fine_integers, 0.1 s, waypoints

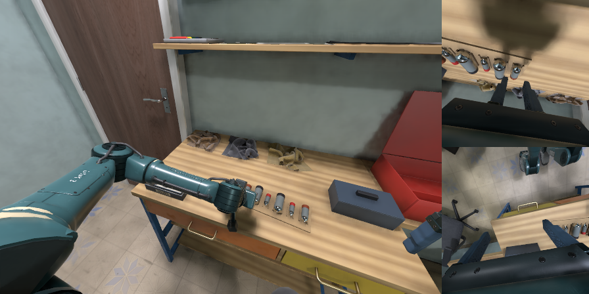R 362 -316 997, 0 0 -100, 0 100 0, 110. L 495 83 849, 71 -7 -71, 10 99 0, 32. Base. Head 20 34. Camera 112 30 1311, 77 28 -56, 34 -94 0
36188,-31607,99740,11,-31415,5,11000,49541,8342,84917,1240,23507,-483,3194,0,0,0,3514,6004

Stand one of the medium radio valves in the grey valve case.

36191,-31623,99771,11,-31416,5,11000,49980,8248,84365,1198,23550,-523,3194,40,-12,2,3462,6018
